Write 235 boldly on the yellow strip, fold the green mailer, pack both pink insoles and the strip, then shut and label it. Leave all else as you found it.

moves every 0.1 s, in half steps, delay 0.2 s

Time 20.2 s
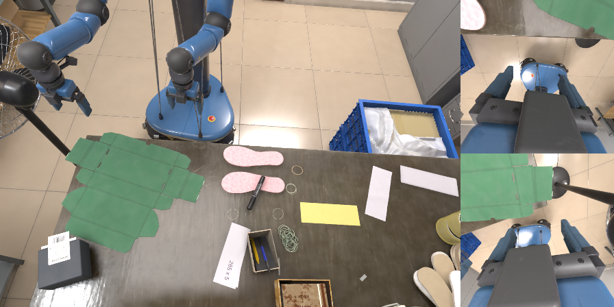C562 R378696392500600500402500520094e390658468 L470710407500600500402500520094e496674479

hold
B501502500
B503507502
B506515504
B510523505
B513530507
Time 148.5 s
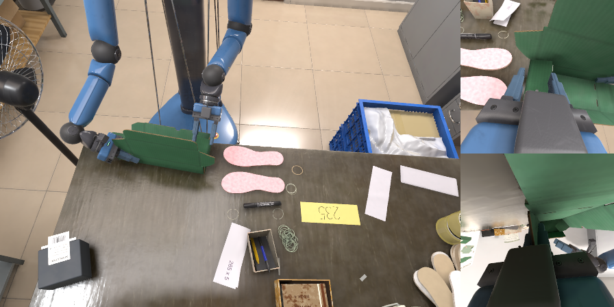C562 R426735367585550485515504599007e395686450 L485713375486562423401498516050e518688496

L496484520518500491500
L499492510508500496500
hold
hold
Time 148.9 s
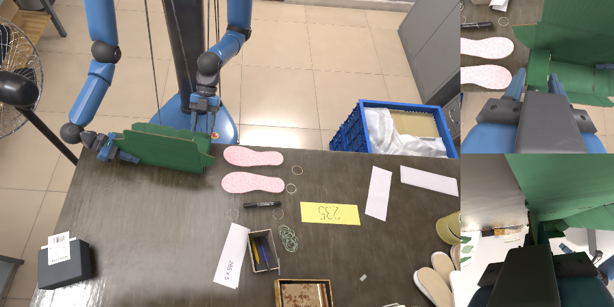C562 R426735367585550485515504599007e395686450 L484709381490575435402502518050e517689491

L498500499
hold
L500500497500500500490
L503506497492500504500
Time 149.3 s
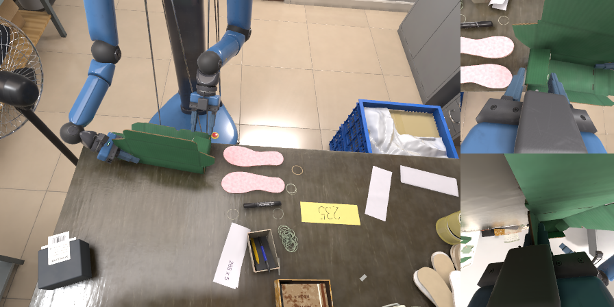C562 R426735367585550485515504599007e395686450 L485709381490575435402502518050e517689491

L504512495479498506500
L505516494472498508500
L506516492467498508500
L506516492463498510500
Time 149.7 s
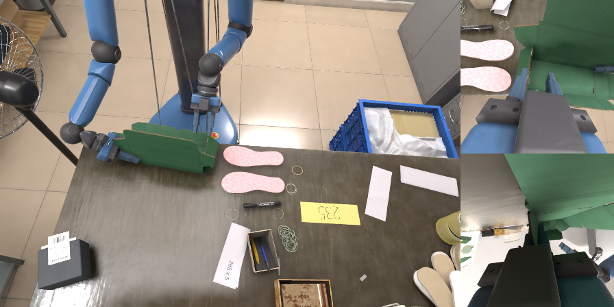C562 R426735367585550485515504599007e395686450 L485710380488568428401501517040e518688495

L508516494463498510500
L508516494465498510500
L507516495468498510500
L503512497475498508500
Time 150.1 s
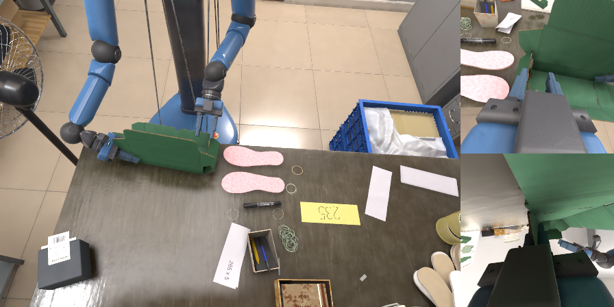C562 R426735367585550485515504599007e395686451 L487714379485545412401498515040e522685505

L498508499483498504500
L500506497487498502500
L501506498489498501500
L500506497490498502500
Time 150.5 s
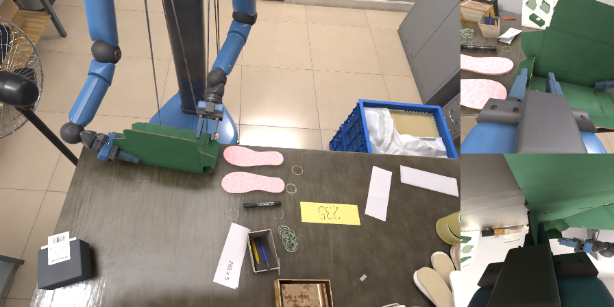C562 R426735367585550485515504599007e395686451 L487716378485529406401496515040e523684507

L500504497493500502500
L500502497493500502500
L501504498493498502500
L501504498493498502500
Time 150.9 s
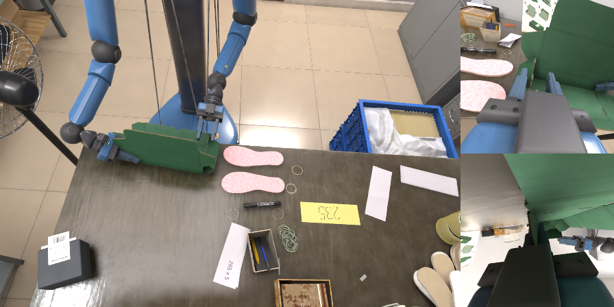C562 R426735367585550485515504599007e395686451 L487717378485522404401496514040e523684507

L500502497493500502500
L498502499493500502500
L500502497492498501500
L501504498492500501500
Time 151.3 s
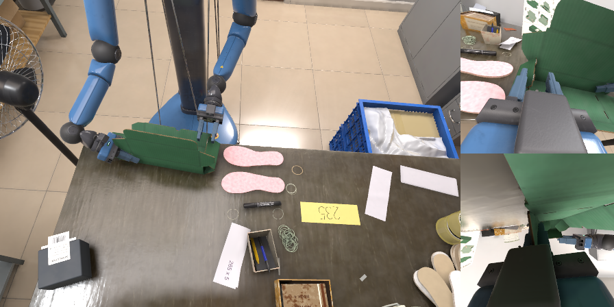C562 R426735367585550485515504599007e395686451 L488718378486517402401495514040e523684506

L500506497490502502500
L500508497489502504500
L500506497489502504500
L500512494487500502500
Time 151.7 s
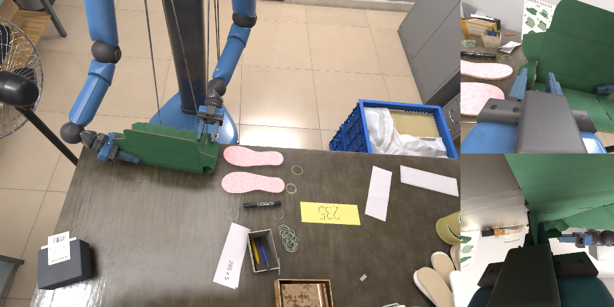C562 R426735367585550485515504599007e395686451 L488719377485509402401495514040e523685505

L496520492485498503500
L495524490486500504500
L496524489492500504500
L498518493497500500500
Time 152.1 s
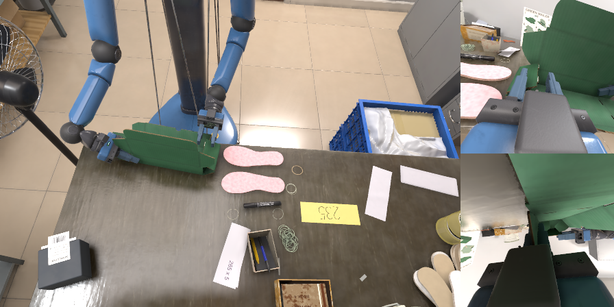C562 R426735367585550485515504599007e395686451 L487722376485499401401495515040e521686502

hold
L500520497
hold
hold
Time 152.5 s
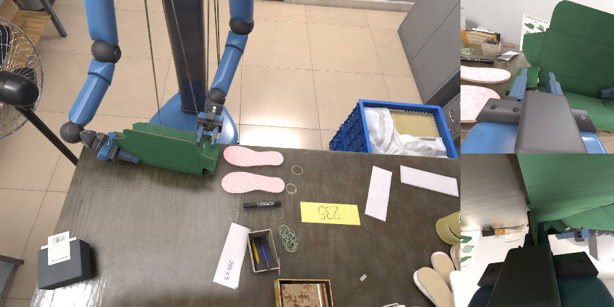C562 R426735367585550485515504599007e395686450 L487722376486493401401496515041e520687499

R503502497510500498530
R501502496517502496500
R501500493520504496500
R498496490518504497500
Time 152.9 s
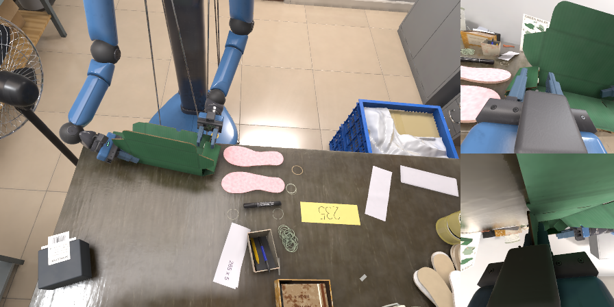C562 R426735367585550486516500599007e395685450 L487722376486493401401496515041e520687499

R492494491520504498500
R484492494521504497500
R468484494515502497500
R453476497510500498500
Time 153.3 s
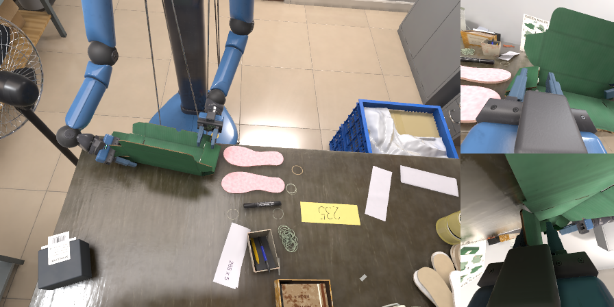C562 R425734366586550491519485597037e394684446 L487722375486494401401496515041e520687499

R445472500506500500500
R441474502503498505500
R443482512503496518500
R452488525501494530500
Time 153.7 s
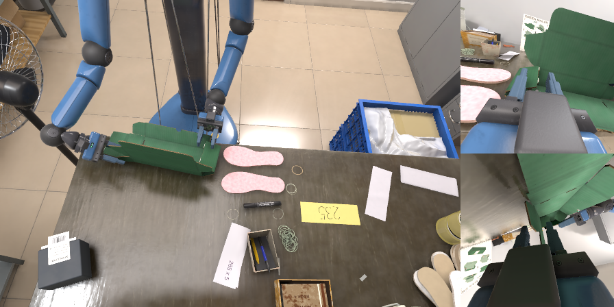C562 R414729366587550494519479596037e390682443 L487722375486494401401496515041e520687499

R482490543494494532500
R516490555484494528500
R541490556474496528500
R552486550465500528500
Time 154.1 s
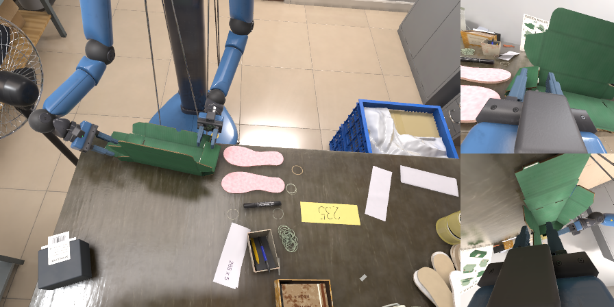C562 R407725374575566495519486597037e391685449 L487722375486494401401496515041e520687499

R558486546461502527500
R559486545460502526500
R559488545459502523500
R559492545462502520500
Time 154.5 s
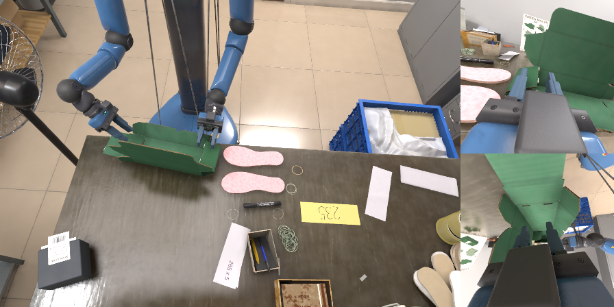C562 R418722386559577475520517597037e401691473 L487722375486494401401496515041e520687499

R558498546463504516500
R558506546464506511500
R555520544470504511500
R551532538477502512500
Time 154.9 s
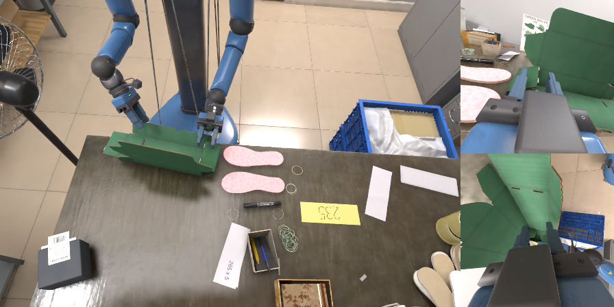C562 R431720397546574451517547587037e404689501 L487722375486494401401496515041e520687499

R542534528484502510500
R528530516489502507500
R516520506
R506508500
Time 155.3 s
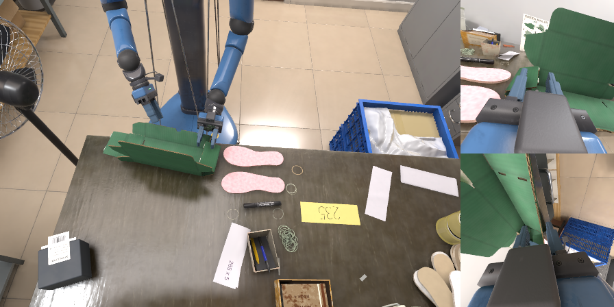C562 R441726405539569438514562577037e391683515 L487722375486494401401496515041e520687499

hold
hold
hold
hold
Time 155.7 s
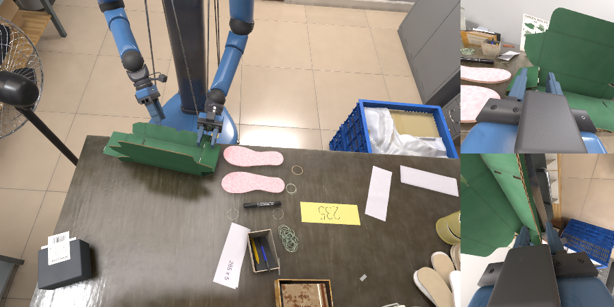C562 R442728405538568437514563577037e388683515 L487722375486494401401496515041e520687499

R501502496
hold
R501502496
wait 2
R506510487502500501490
R515520476503500500500
R516524472
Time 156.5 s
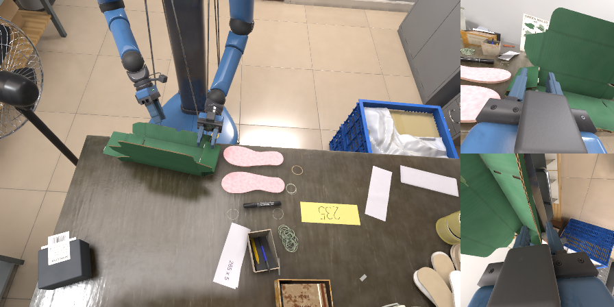C562 R443728405538568437514562577037e388683514 L487722375486494401401496515041e520687499

R515526473503500500500
R515526476
R515526476
R512524476
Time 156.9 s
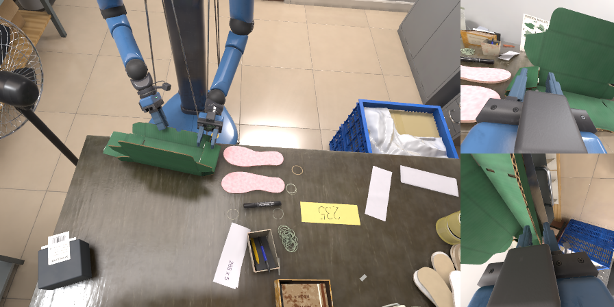C562 R446733400538569439514561578027e390686508 L487722375486494401401496515041e520687499

R510520479
R506512490
R502504494
R500502497
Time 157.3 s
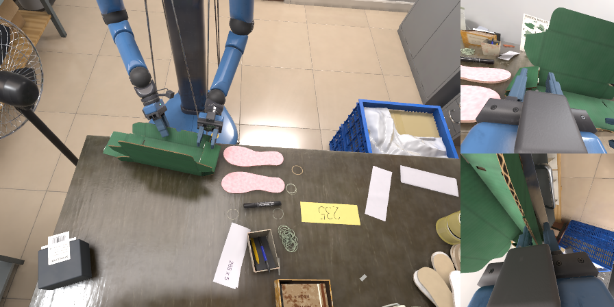C562 R449738396538569439514561578027e392688503 L487722375486494401401496515041e520687499

hold
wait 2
R500502497500500500473
hold
hold
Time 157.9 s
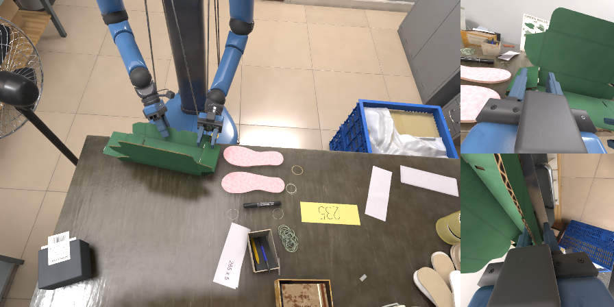C562 R449738396538569439514561578027e392688503 L487722375486494401401496515041e520687499

hold
hold
hold
hold
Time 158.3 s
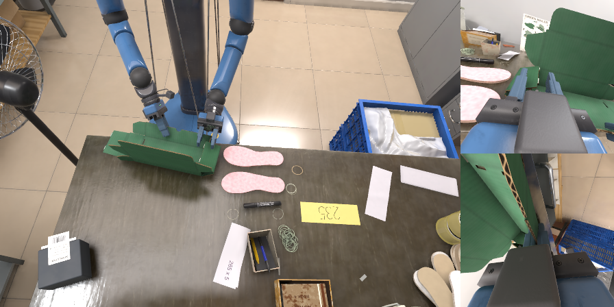C562 R449738395538569438516561578007e392688503 L487722375486494401401496515041e520687499

hold
L501504508509502502460
L503492518513502500500
L505484522514500499500
L503482521514500499500
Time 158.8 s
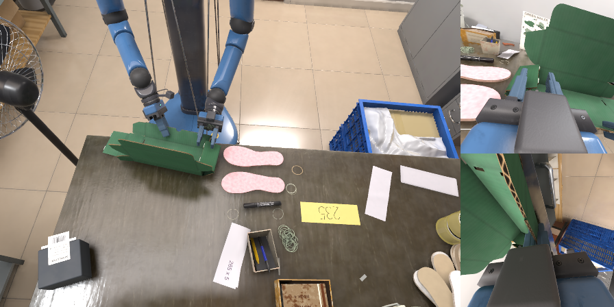C562 R449738395539568438515562577007e392688503 L487722376485497401401495515040e520687500

L502486520515500497500
L499490520517502496500
L496490515513502498500
L497492510510502498500
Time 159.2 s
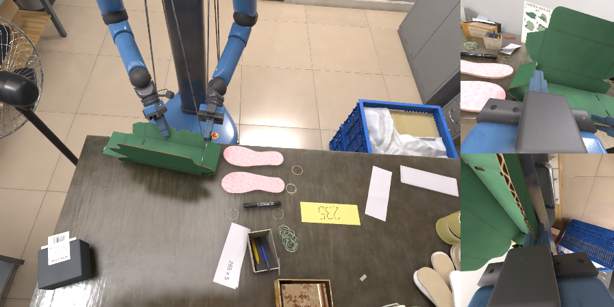C562 R449738395539568438515561577007e392688503 L488719381485508401401496515000e524684507

L499494507508502499500
L499494507507500498500
L499492507508500496500
L499494507510500498500
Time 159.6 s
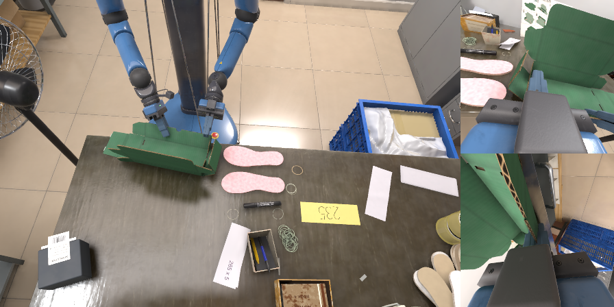C562 R449738395539568438515561577007e392688503 L488717383484516403401496516000e526682510

L501496508508500499500
L501496508507502498500
L499496504508502496500
L499496502511500496500
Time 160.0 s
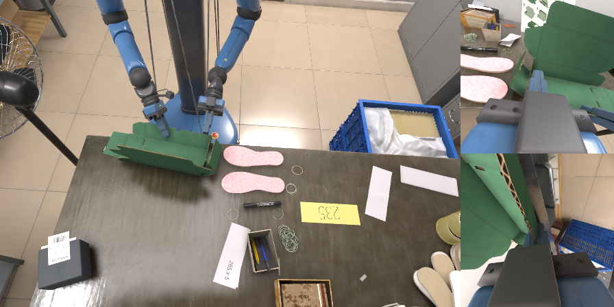C562 R449738395539568438515561577007e392688503 L487716385484523404401497516000e527681512

L499498502511500496500
L499500502510502498500
L499498502510502498500
L497498503511500496500
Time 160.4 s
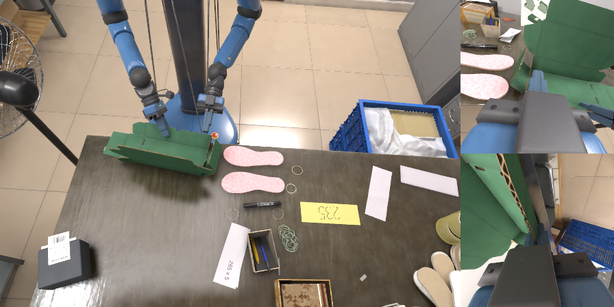C562 R449738395539568438515561577007e392688503 L487715386484530406401498516000e528681513

L497498503511500496500
L499500502513500498500
L498500499524500494500
L495502496537502490500
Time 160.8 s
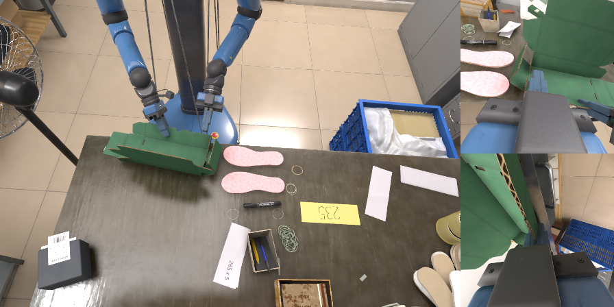C562 R449738395539568438515561577007e392688503 L487715386484538409401499517000e528681512

L491502495543504489500
L491502498539504491500
L494500500531504492500
L497500500521502494500
